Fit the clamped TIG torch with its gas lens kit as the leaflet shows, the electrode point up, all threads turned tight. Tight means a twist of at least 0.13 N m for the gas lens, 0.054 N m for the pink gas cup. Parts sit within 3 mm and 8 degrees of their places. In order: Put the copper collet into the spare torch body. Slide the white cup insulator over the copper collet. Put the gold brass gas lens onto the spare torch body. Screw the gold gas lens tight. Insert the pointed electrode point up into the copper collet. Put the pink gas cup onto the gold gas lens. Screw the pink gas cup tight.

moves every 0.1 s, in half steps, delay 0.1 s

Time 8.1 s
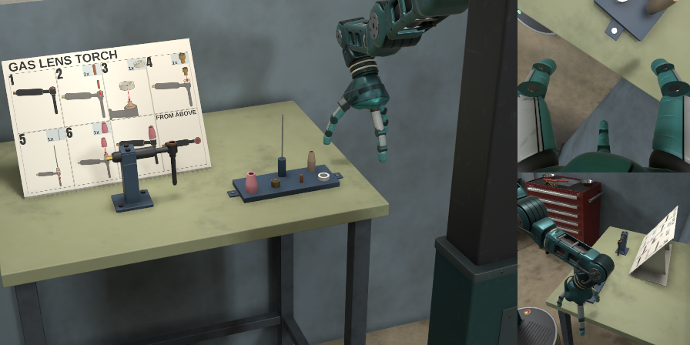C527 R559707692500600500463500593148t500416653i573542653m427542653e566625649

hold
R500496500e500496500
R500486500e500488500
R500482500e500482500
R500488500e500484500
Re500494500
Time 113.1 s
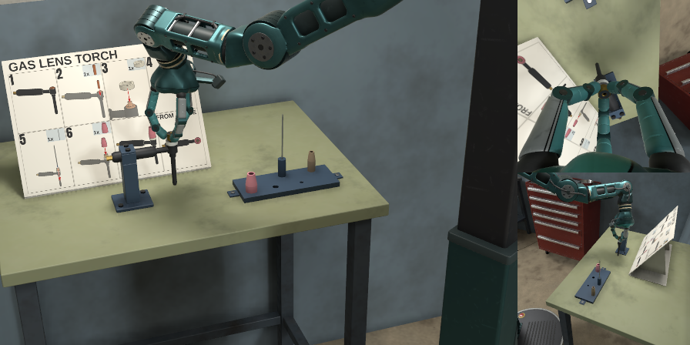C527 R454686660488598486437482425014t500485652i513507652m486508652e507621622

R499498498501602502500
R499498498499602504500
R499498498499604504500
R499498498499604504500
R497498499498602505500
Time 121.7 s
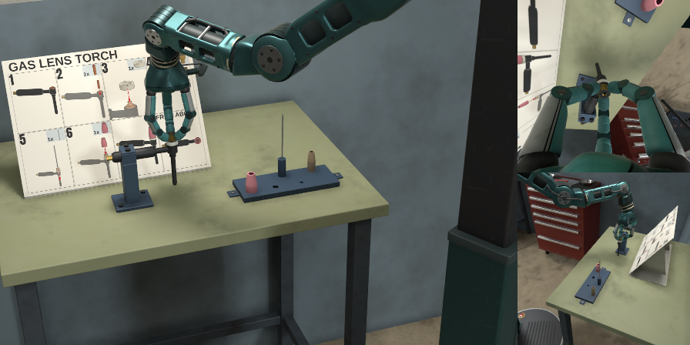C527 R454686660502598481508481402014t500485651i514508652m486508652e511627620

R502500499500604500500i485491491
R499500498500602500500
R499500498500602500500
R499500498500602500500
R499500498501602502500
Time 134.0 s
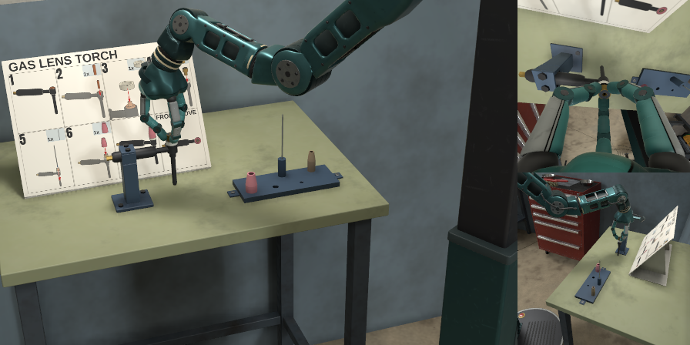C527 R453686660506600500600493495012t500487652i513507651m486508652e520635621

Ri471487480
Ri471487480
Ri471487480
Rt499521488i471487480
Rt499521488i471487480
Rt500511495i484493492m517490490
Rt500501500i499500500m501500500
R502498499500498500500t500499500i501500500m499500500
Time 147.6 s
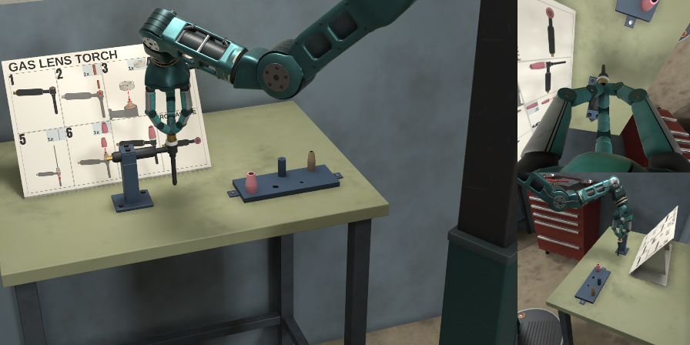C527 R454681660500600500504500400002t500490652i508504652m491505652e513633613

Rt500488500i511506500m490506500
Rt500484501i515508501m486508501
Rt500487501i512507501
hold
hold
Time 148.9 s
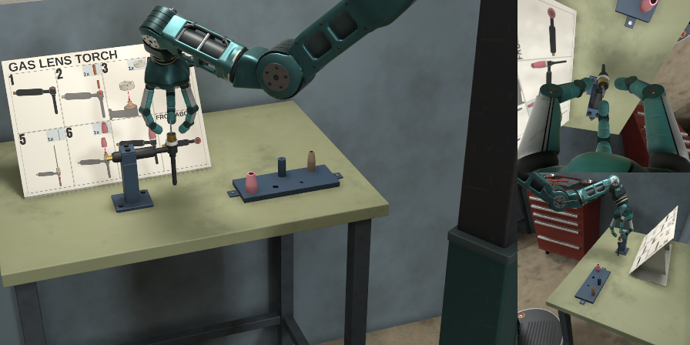C527 R454679660500600500505500400039t500472653i524514653m475514652e513633613

R504454501
R518466498498496501500
R533488492498494501500
R552514490499492498500
R563534492499492498500
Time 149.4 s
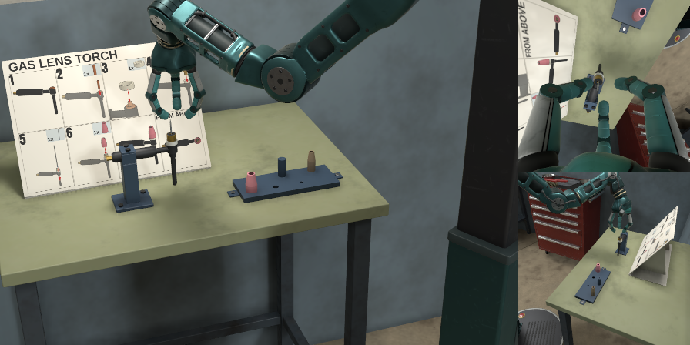C527 R459672659500600500510500400039t500472653i524514653m475514652e515635613

R570552494500492500500
R575564497500490500500
R577570500500488500500
R573570502500488500500
R568568501500490500500
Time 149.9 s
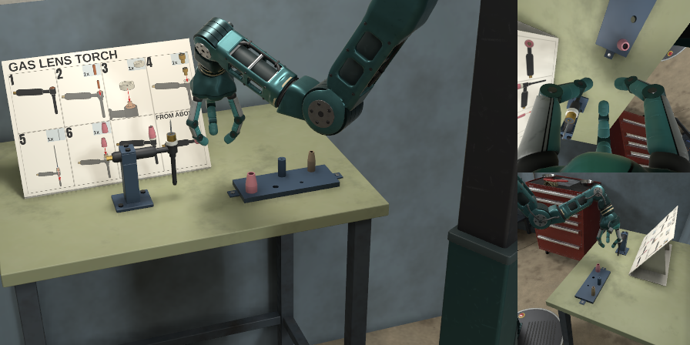C527 R479688658500600500519500402039t500472653i524514653m475514652e534649607

R565562502500490500500
R551550501500492500500
R536536500500494500500
R524524502
R515516501500498500500
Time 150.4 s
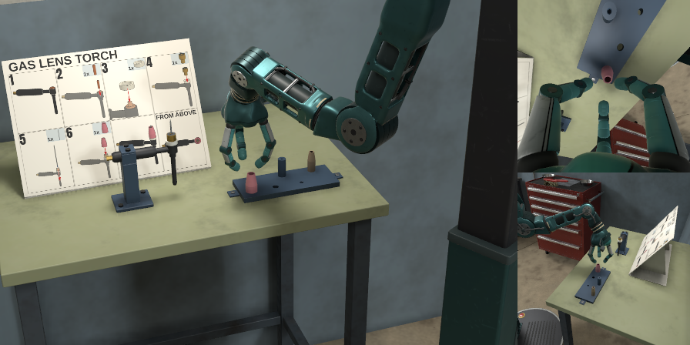C527 R493701658500600500526500404039t500472653i524514653m475514652e548655601

R509512501
R504506501
hold
hold
R500500500
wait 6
R500514500t500501500i499499500m501499500
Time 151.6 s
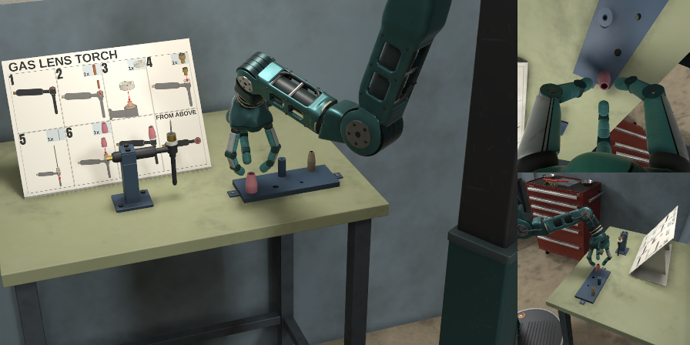C527 R495704658500600500527500404039t500472653i524514653m475514652e551656600

R498530501
R500540500
R500542500
R500536500
R500524500
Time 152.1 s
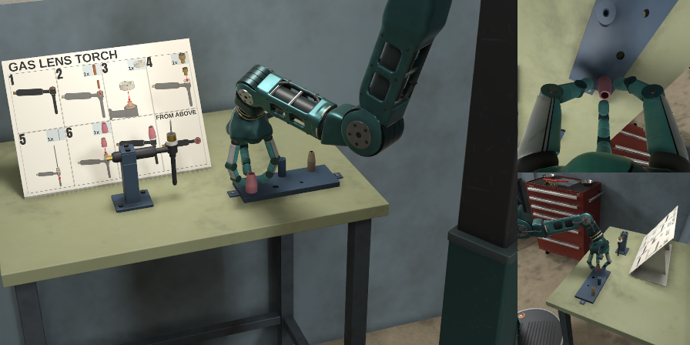C527 R495711658500600500527500404037t500473653i523513653m476514652e551656600

R500514500
R500510500
hold
hold
hold
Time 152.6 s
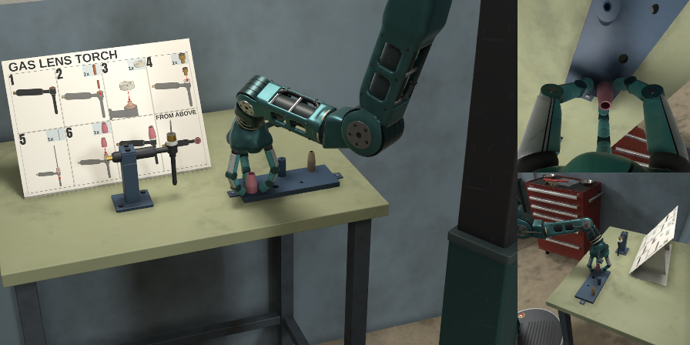C527 R495716658500600500527500404037t500473653i523513653m476514652e551656600

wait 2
Rt500505500i495497500m504498500
R502500499
Rt500505500i495497500m504497500
Rt500505500i495497500m504497500
Rt500505500i495497500m504497500
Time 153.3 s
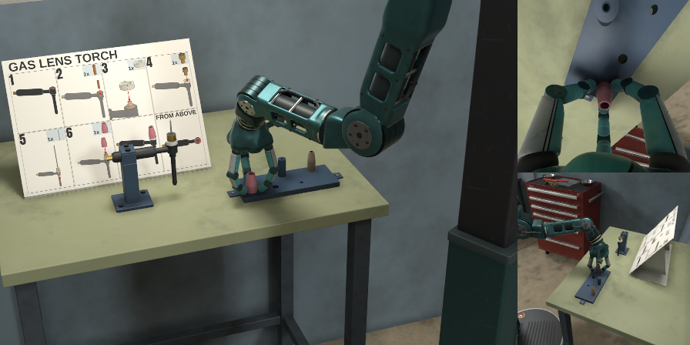C527 R495716658500600500527500404027t500478653i518511653m480511653e551656600

Rt500505500i494497500m504497500
Rt500502499i497498498m502499499
Rt500505497i492496495m507496496
Rt500509495i488493492m512493493
Rt500511495i486492492m514492493
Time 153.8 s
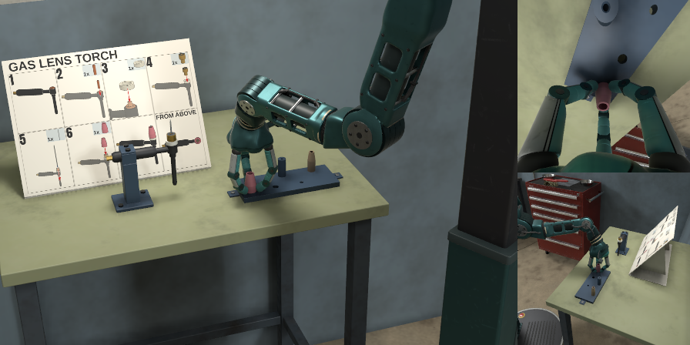C527 R495716658500600500527500404021t500481652i515509652m483510652e551656600

R500492500500498500500
R500478500500494500500
R492462501500490500500
R477446500500486500500m513492493
R460430501500482500500
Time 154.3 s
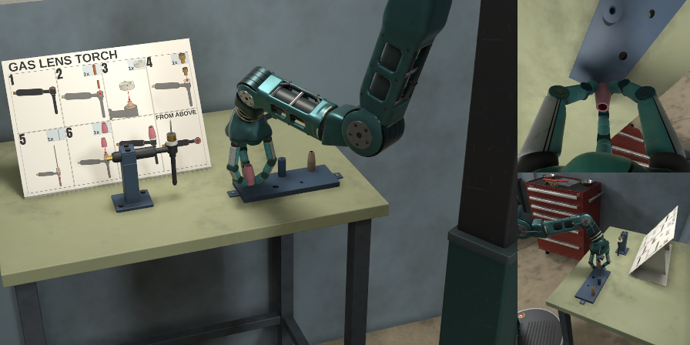C527 R494710658500600500532500405020t500482652i515508652m483510652e551656600

R446420502500480500500
R439418503500478500500
R439416503500478500500
R437416503500478500500
R433418503500476500500
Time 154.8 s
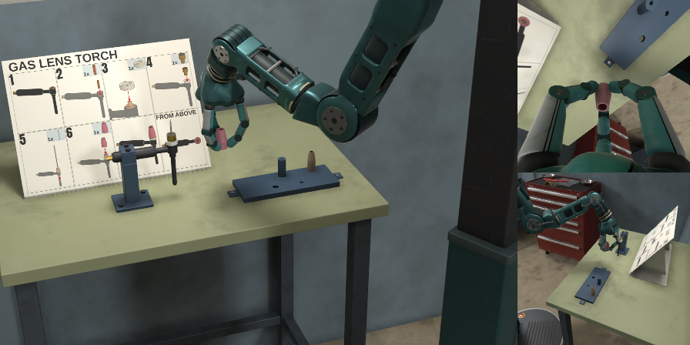C527 R478688659500600500550500414020t500482652i515508652m483510652e540652606

R431426503498474501500
R427438505498474501500
R431456503500478500500
R443476501500482500500
R458490502500486500500
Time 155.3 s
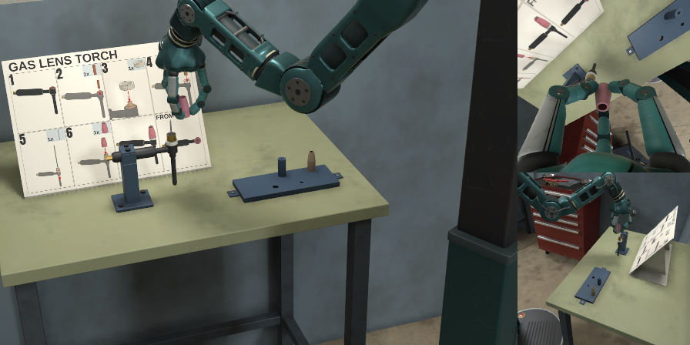C527 R460671660500600500569500427020t500482652i515508652m483510652e524641614

R471498502500490500500
R482500502501494502500
R490502501
R496502499
R497500499500498500500
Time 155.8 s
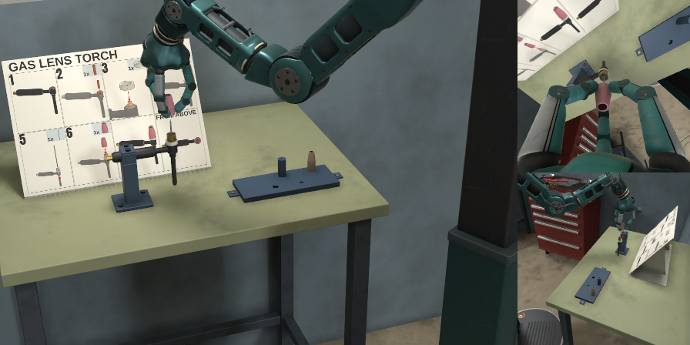C527 R453671660500600500573500432020t500482652i515508652m483510652e519637616

R500500500
hold
hold
hold
R503508501499500503500t500511495i488493494m513491493
R504516501498500505500m513491493
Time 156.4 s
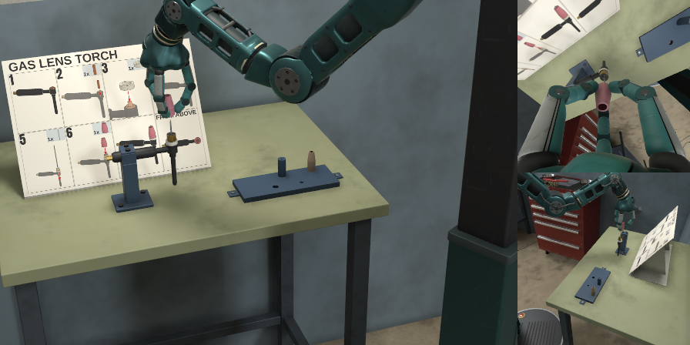C527 R453671660500600500574500433020t500482652i515508652m483510652e519637616

R504526501499500504500m513491493
R502532499m513491493
R502536499m513491493
R500536500m513491493
R500528500m513491493
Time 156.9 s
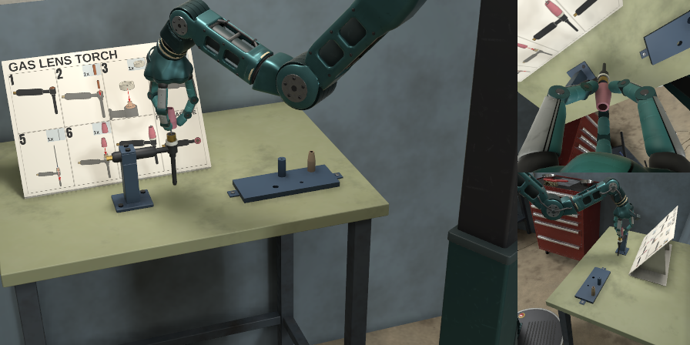C527 R454679660498600499574501433020t500482652i515509652m483510652e522640615

R500518500m513491493
R500514500m513491493
R500512500m513491493
R500510500m513491493
R500508500m513491493
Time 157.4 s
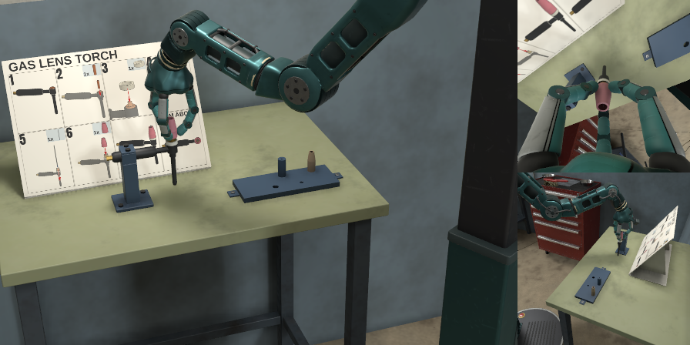C527 R454684660498600499574501433020t500482652i515509652m483510652e523641614

Rm513491493
Rm513491493
Rm513491493
Rm513491493
Rm513490493
Rm513490493
Rm513490493
Rm513490493
R500502500500504500500m513490493
R500500500501516502500m513490493
R500500500500532500500m513490493
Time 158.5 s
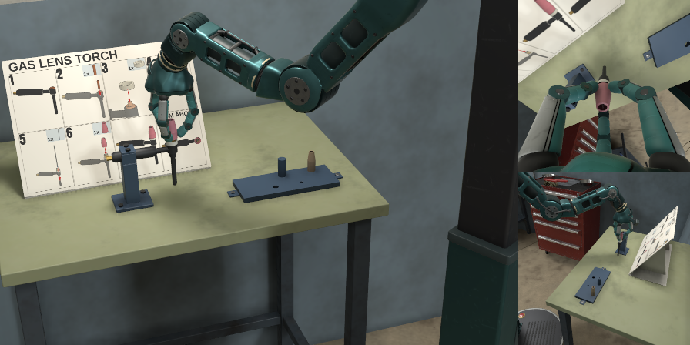C527 R454685660497600500573502432020t500482652i515509652m483510652e523641614

R499502498500556500500m513490493
R501502497500578500500m513490493
R499502496500586500500m513490493
R499502496500588500500m513490493
R499502496500588500500m512490493
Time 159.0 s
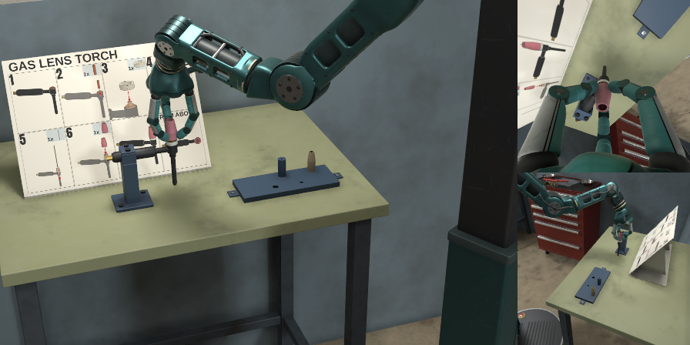C527 R454685660497600501525502403020t500482652i515509652m483510652e518638612

R497502497499588498500m512490493
R497502497499588498500m512490493
R495502498500584500500m512490493
R496502499500570500500m512490493
R496502499498554501500m512490493
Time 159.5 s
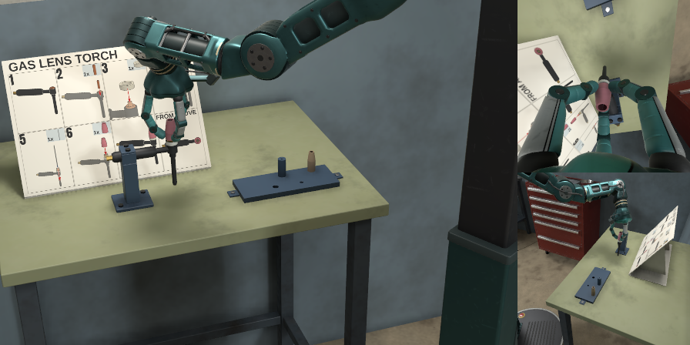C527 R454685659499600503446502416020t500482652i515509652m483510652e505623615

R497500499498534501500m512490493
Rm512490493
R497500499500504500500m512490493
Rm512490493
Rm512490493
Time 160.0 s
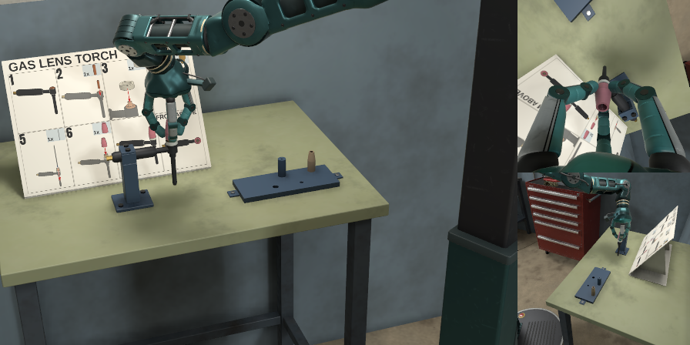C527 R454685659500600503425502434020t500482652i515509652m483510652e498610619

Rt500510495i490494495m511491494
R497502499498498501500t500505498i495497498m505496498
Rt500499500i501500500m499500500
R497502499498494501500
R498502501498486501500t500499500i501501500m498501500
R498502501497468503500t500499500i502501500m498501500
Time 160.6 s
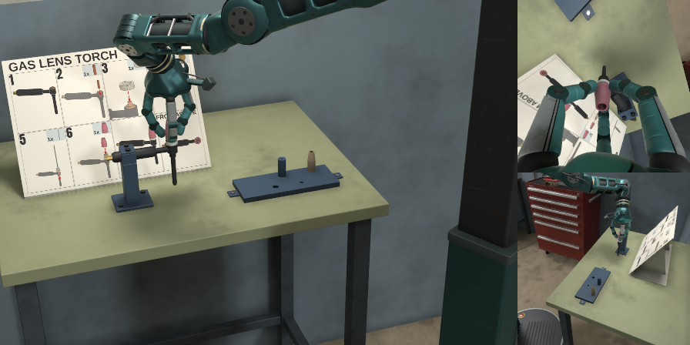C527 R454685659500600502426501432023t500479653i516509652m482510652e498610619

R501502502495448504500t500497500i504502500m497502500
R501500504493428505500t500497500m498501500
R499500504491414503500t500497499
R501500504490406501500t500499500i502501500
R501500504489404500500i502501500m499500500
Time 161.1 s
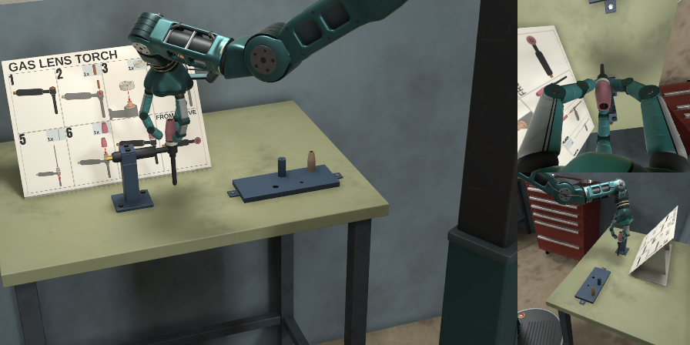C527 R453685659497600495472495404030t500476653i520511652m480512652e509627616

R499500504489404498500
R497500503488406496500
R499500503492414494500
R499500503494426496500
R499500503497454497500m499500500
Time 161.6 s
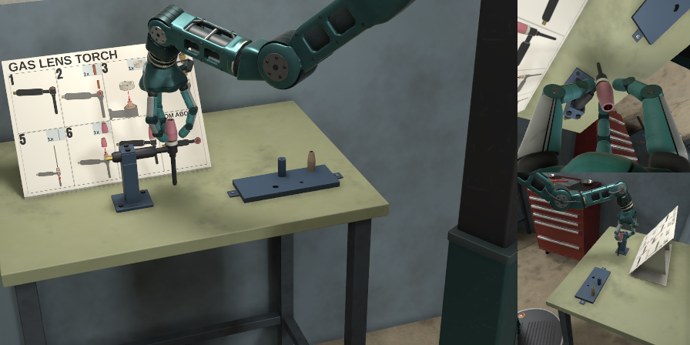C527 R453685660509599487555484418032t500475653i521512652m479512652e514631619

R500500500497482499500
hold
hold
Rt500502500i499499500
R502500499t500505500i496498500m504498500
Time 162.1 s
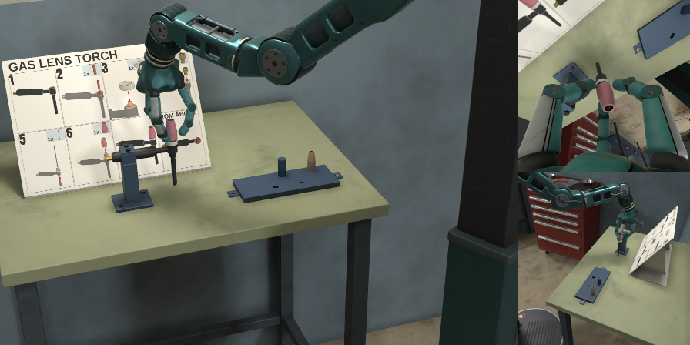C527 R453685660513598487571482432033t500475653i521512652m478512652e514630620

R502500499500502500500t500505500
Rt500505500i496498500
Rt500505500i496497500m504498500
R500500500500502500500t500501500i496497500m504498500
R500500500500504500500t500502499i499499499m501500500
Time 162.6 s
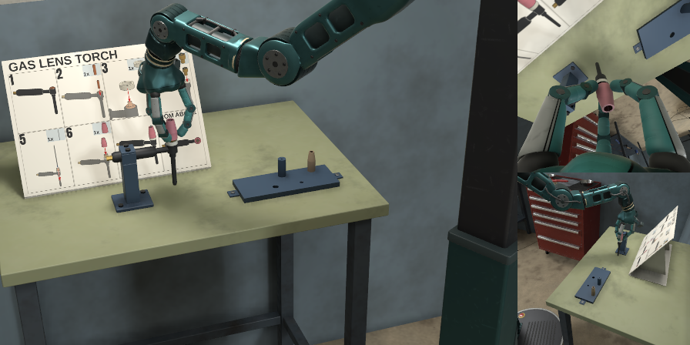C527 R453685660513598487570482431023t500481653i517510653m482510653e514630620

R500500500500510500500t500505498i495497497m505497498
R500500500500524500500t500509496i491495495m509495495
R500500500500542500500t500510495i488493494m511494494
R502500499500568500500
R504500499500590500500t500509496
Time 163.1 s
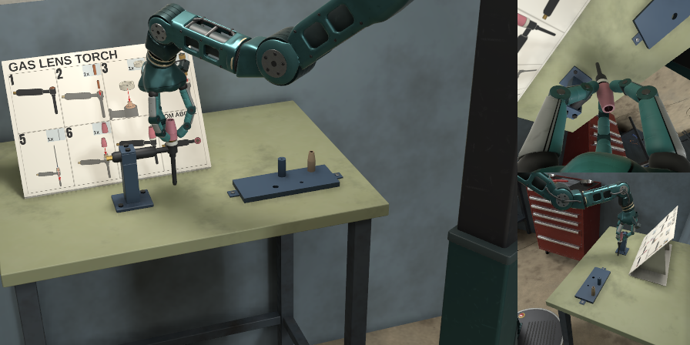C527 R453685660509598484550481416021t500483652i517510652m483510652e513630620

R502500499500600500500
R502498499499604498500
R501498497499604498500
R501500497500602500500
R501500497500602500500
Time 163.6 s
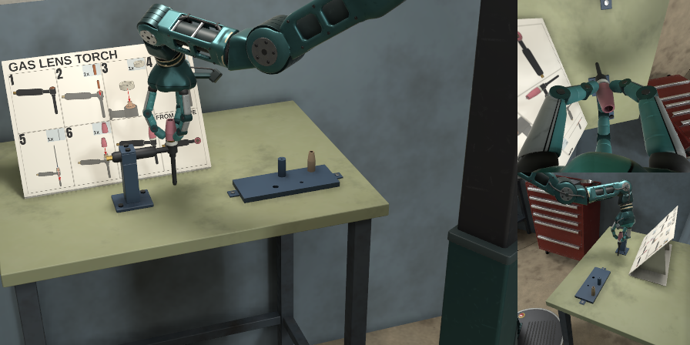C527 R454685660490598484452481414020t500482652i516509652m483510652e508623621

R499498498500602500500
R499498496500602500500
R499500496500602500500
R497498497499602503500
R497498497499602504500
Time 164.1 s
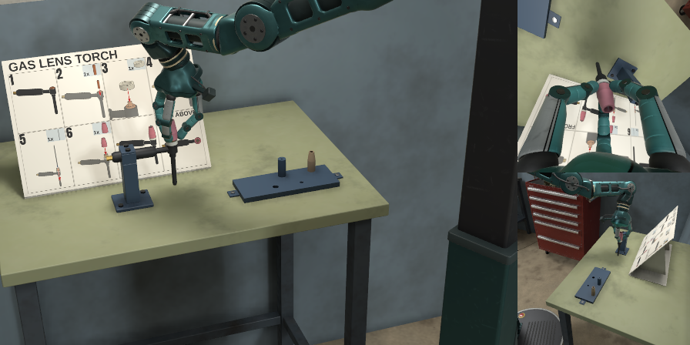C527 R454685660482598498404482481020t500482652i516509652m483510652e504615624

R497498499499602504500
R496500499498602505500
R496500499498604505500
R496498499497604503500
R494498502496602501500
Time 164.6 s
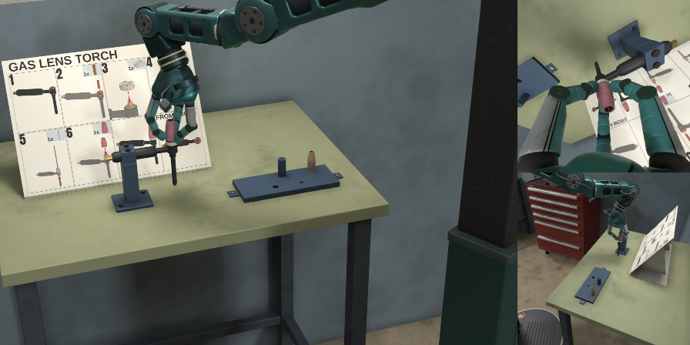C527 R454685659486598515431479569021t500482652i516509652m483510652e504612627

R494500502496602499500
R494500502496604501500
R495498504499604503500
R495498504499604503500
R498500505499602503500
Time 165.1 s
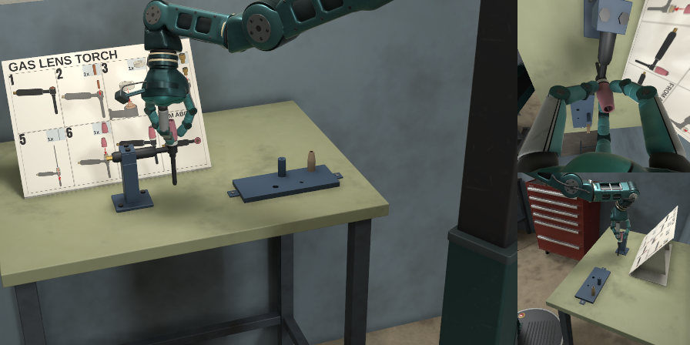C527 R454685659504598519517481597020t500482652i516509652m483510652e507616628

R498500505501602502500
R498500505501604502500
R499500504501604502500
R499500504503602501500
R499500504503602501500
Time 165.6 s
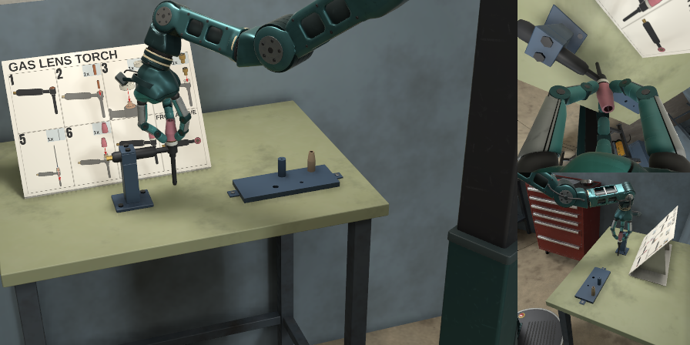C527 R453685660518598507590481540020t500482652i516509652m483510652e513625625

R501500504503600501500
R501500504501588502500
R501500504501568502500
R501500502503538501500
Rt500507497i491494495m509495495
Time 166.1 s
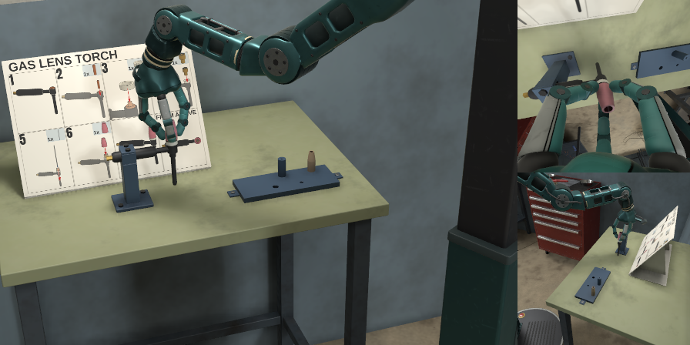C527 R453685660517598493592482465020t500482652i516509652m483510652e515630622

Rt500505498i493495496m507496497
R500498500500500500500
hold
Rt500504498i494496497m506497497
Rt500501499i498499499m502499499
R500500500500498500500t500499500i501500500m499500500
R500500500500492500500t500499500i501501500m499501500
R500500500500482500500t500498500i502501500m498501500
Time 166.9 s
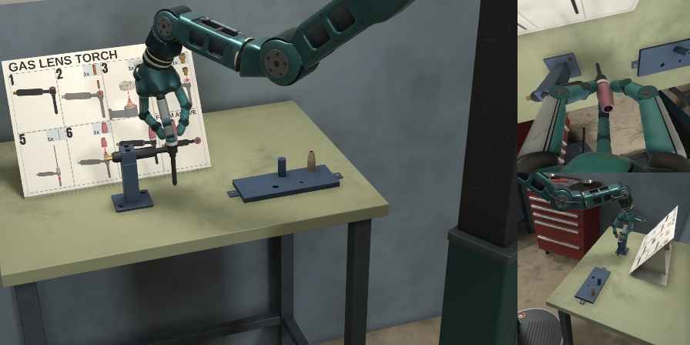C527 R453685660517598494592482465023t500481652i518510652m482510652e515630621

R502500499500462500500t500498500i502501500m498501500
R501500497499442498500t500496500i503502500m497502500
R499500498500422500500m498501500
R499500498500408500500t500497500
R502500499500402500500
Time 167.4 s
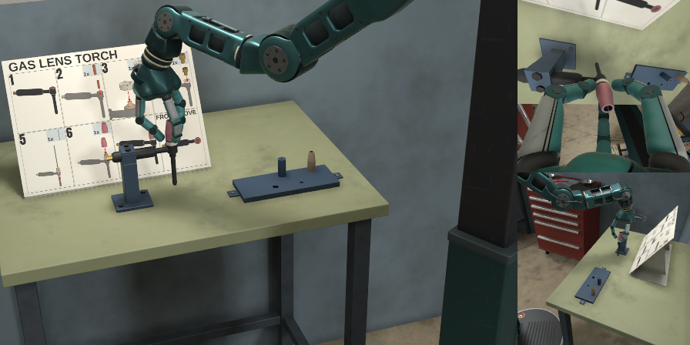C527 R453685660518598501598481506030t500477652i520512652m479512652e514629623

R502498499500400500500
R502500499500398500500t500499500
R500500500498398501500
R502500499498400501500
R502498499500402500500
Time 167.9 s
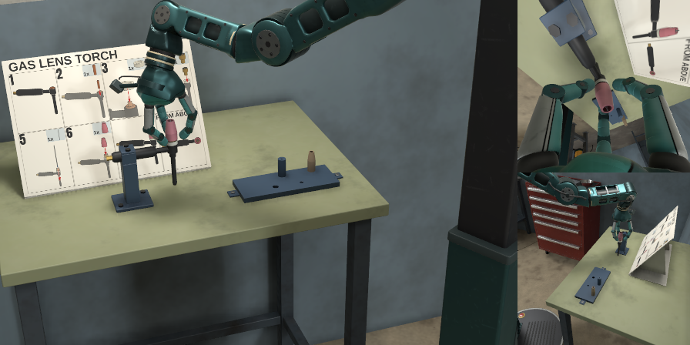C527 R454685660510598516552481584032t500475653i521512652m479512652e511622627

R502498499502400499500
R502498499503398501500
R502500499501400502500
R502500499503400501500
R503500501504400501500
